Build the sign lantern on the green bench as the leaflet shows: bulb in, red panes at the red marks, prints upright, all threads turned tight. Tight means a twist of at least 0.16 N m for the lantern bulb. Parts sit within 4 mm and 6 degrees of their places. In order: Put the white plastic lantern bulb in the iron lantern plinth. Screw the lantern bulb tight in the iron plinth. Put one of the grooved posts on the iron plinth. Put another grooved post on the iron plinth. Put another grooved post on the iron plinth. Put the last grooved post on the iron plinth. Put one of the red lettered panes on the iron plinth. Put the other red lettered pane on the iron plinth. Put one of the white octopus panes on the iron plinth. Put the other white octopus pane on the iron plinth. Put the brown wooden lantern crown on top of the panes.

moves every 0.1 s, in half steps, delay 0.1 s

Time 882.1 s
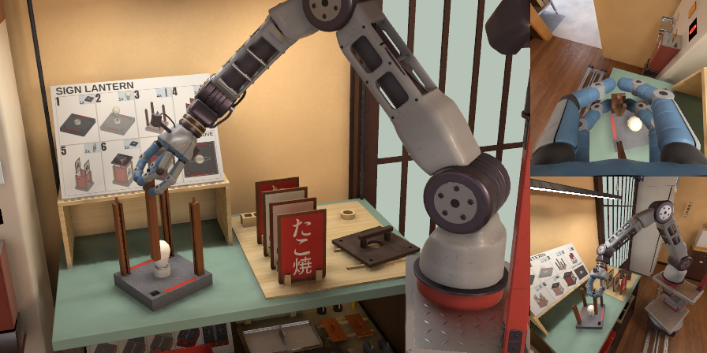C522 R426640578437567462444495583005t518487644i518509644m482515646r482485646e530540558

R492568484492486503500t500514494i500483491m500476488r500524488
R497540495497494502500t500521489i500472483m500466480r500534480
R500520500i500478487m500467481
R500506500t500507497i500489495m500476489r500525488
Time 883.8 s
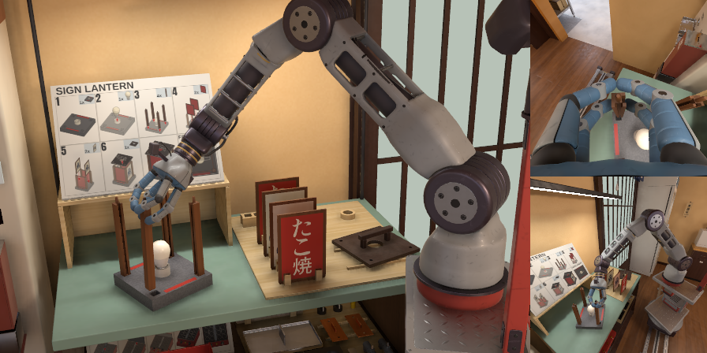C522 R425652574440564453437498577001t518489643i518506643m482515646r482485646e521550564

R501502502498498497500t500512495i500484492m500477489r500523489
R501506502497498492500t500521489i500472483m500466480r500534480
R501510502500498493500t500518491i500477486m500467481
R500512500t500511495i500485492m500471485r500529485
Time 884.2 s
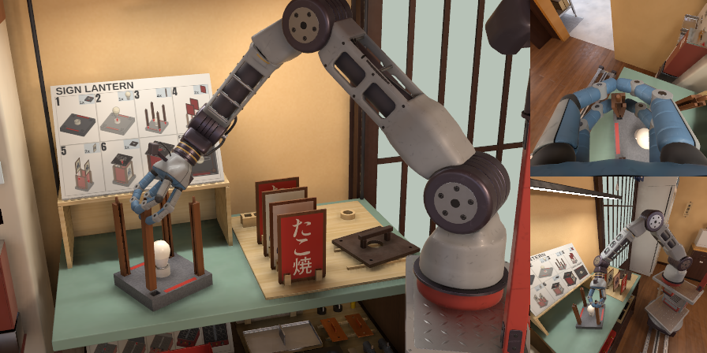C522 R425653574442565452436500577000t518492642i518503641m482514645r482486646e521551564

R500518500t500504499i500494498m500480492r500520491
R500522500t500497501i500504502m500490497r500510496
R500526500t500492502i500510504m500496499r500504499
R500530500t500493502m500496499
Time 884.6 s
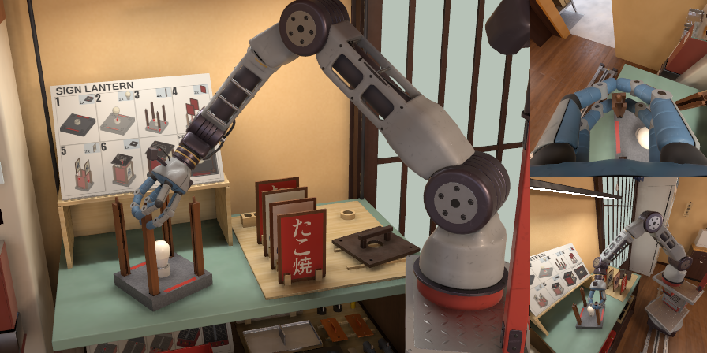C522 R425656574443566452436501577000t518491643i518504642m482515646r482486646e519552565

R500526500t500501500i500499500m500489496r500511496
R500516500t500513494i500483491m500476488r500524488
Rt500521489i500472483m500466480r500534480
Rt500516492i500478487
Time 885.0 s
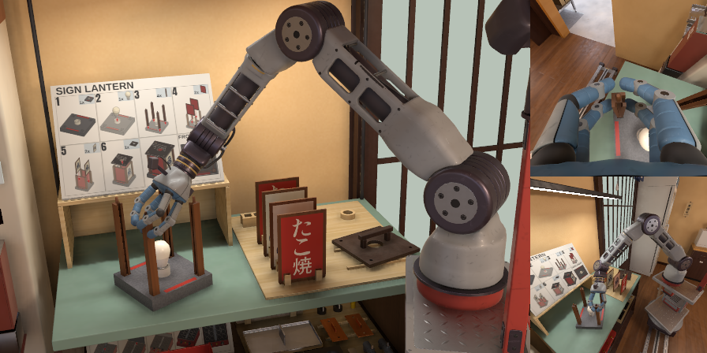C522 R425661574443566451436501577005t518488644i518509644m482515646r482486646e517555566

Rt500507497i500489495m500476488r500525488
Rt500500501i500499500m500485494r500515494
Rt500493503i500508504m500495499r500505499
Rt500493502i500510504m500497499r500504499
Ri500508503m500496499
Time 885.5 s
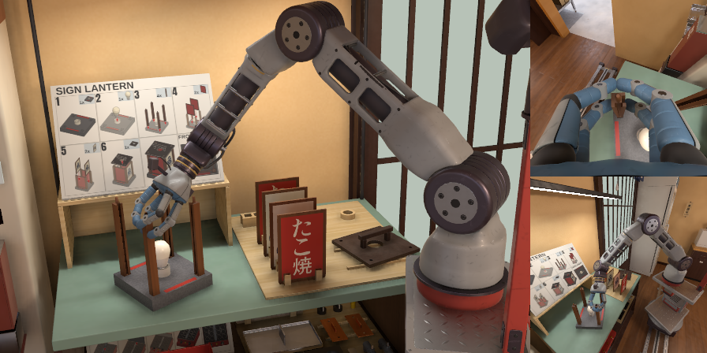C522 R425661574443566452436501577000t518491643i518504642m482514646r482486646e517555566

Rt500506497i500492496m500483493r500517493
Rt500517492i500477487m500471485r500529485
Rt500520490i500472483m500466480r500534480
Rt500514493i500480488
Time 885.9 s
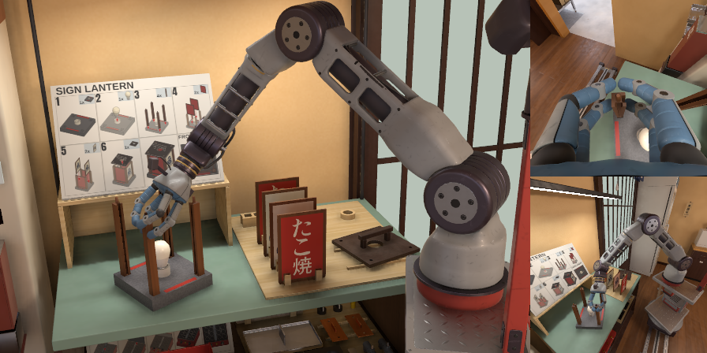C522 R425661574443566452436501577001t518490643i518507643m482514646r482486646e517555566

Rt500507497i500490495m500476488r500525488
Rt500500499i500499500m500485494r500515494
Rt500494503i500508504m500494498r500506498
Rt500493502i500509503m500495498r500505498
Rt500491503i500513504m500500499r500500499
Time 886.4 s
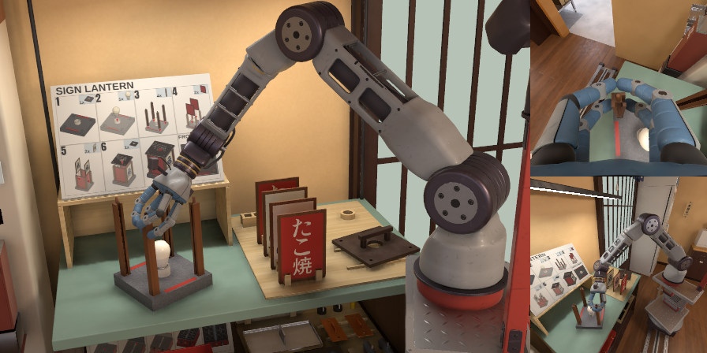C522 R425661574443566452436501577002t518489644i518507643m482515646r482485647e517555566

Rt500490502i500513503m500505500r500495500
Rt500492501i500511502m500506500r500494500
Rt500495501m500506501r500494500
Rm500503500r500497500
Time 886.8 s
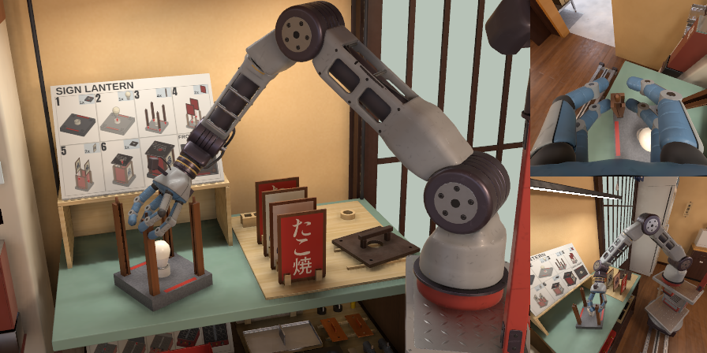C522 R425661574443566452436501577027t518478646i518521646m482519646r482481646e517555566

Rt500500501i500501500m500501500
Rt500501500i500499500
hold
Rt500501500
Rt500499500i500501500m500501500r500499500
R510490508t500499500i500501500
R525474520t500501500i500500501r500500501
R543454530500502500500t500504500i500496500m500497500r500503500
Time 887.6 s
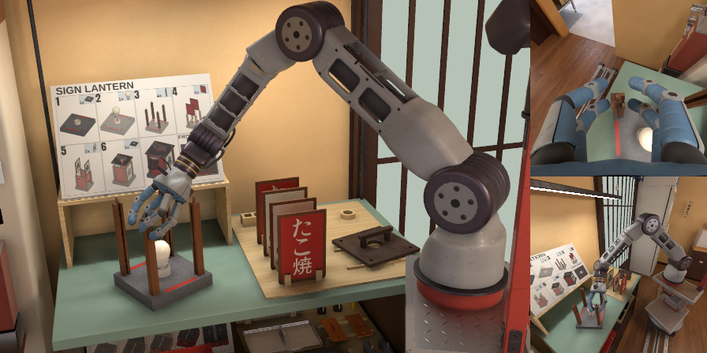C522 R425661575443566452436501577029t518477647i518522646m482522646r482478646e518555566

R558442534500506500500t500506498i500490497m500491497r500510497
R578440529503510501500t500501500i500498500m500499500r500502500
R594448518504510500500t500502499i500497499m500498499r500503499
R607464508505510497500t500509497i500488496m500489496r500512496
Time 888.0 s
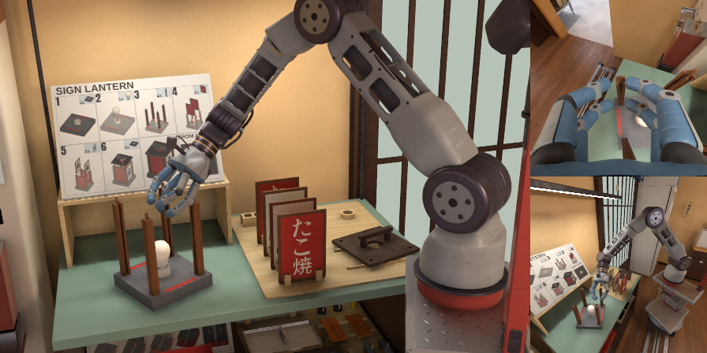C522 R437650581441566455439500579018t518482645i518516645m482517645r482484645e529545566

R614482503506508494500t500500501i500501501m500501501r500499501
R616496504505510492500t500501500i500497499m500497500r500503499
R617502509503512493500t500495502i500508502m500507503r500492502
R616506514503514493500i500505501r500495501
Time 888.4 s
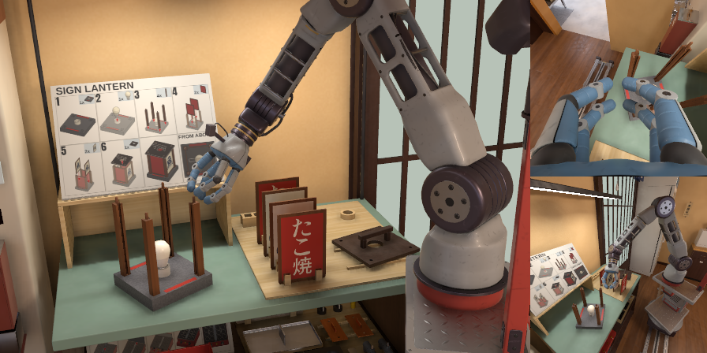C522 R460645583439570462445498584013t518484646i518514645m482515645r482487645e544533561

R615510517505514492500
R614512520505516492500i500502501r500498501
R614514522505518492500
R613514528505520492500
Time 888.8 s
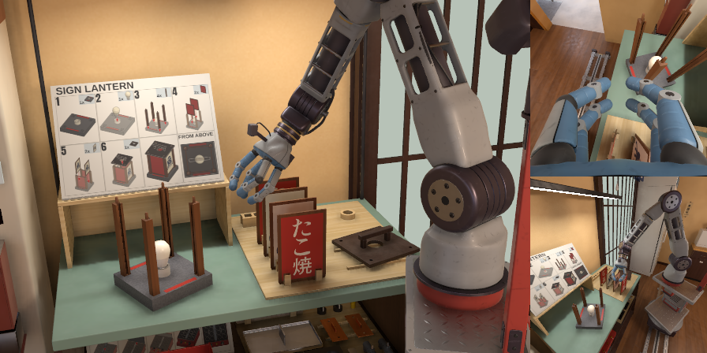C522 R481647586439572469453498588020t518482646i518518646m482518646r482482646e557527558

R612514531505520492500
R603516532503520493500
R592518529503520493500
R564520523501516494500
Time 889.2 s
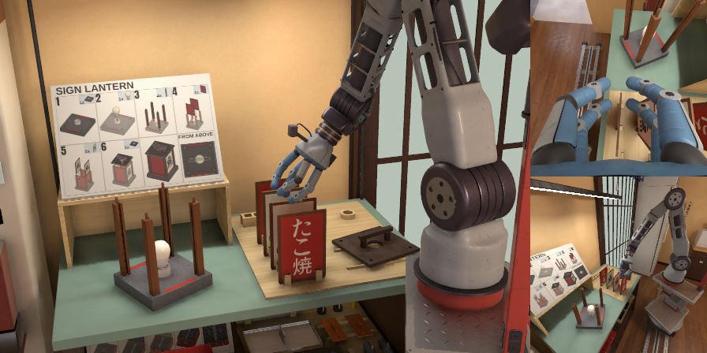C522 R504649592438576480466497594021t518482646i518519647m482519646r482482646e568524556

R532520513
R508518505
R501510502
hold
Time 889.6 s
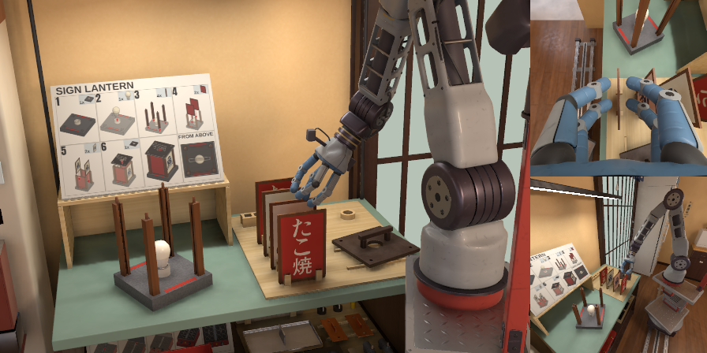C522 R515654596438577486474497597021t518482646i518519647m482519646r482482646e571524559

hold
R500500500500502500500
hold
hold
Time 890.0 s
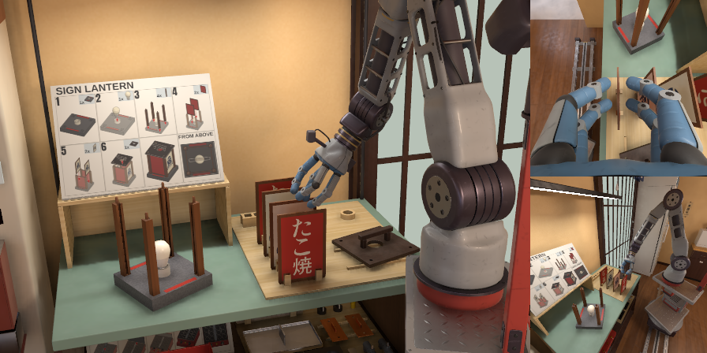C522 R515654596438578486475497597021t518482646i518519647m482519646r482482646e571525559

R497504499
R493520497
R489538498
R485550498
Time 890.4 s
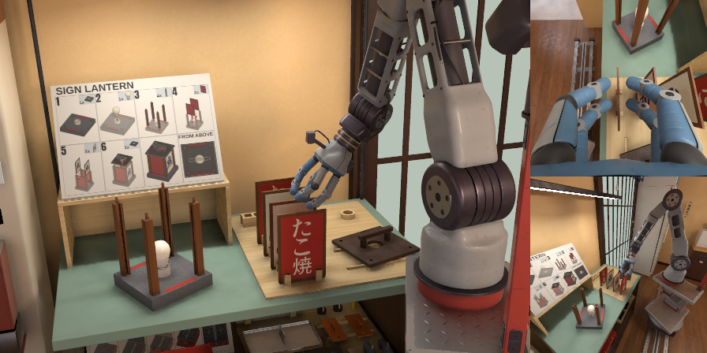C522 R515656596438577486475497597021t518482646i518519647m482519646r482482646e570525560

R483552496t500501500i500498500m500499500r500501500
R483550496t500504500i500495500m500495500r500505500
R486544497
R492526498t500504500i500495500m500495500r500505500
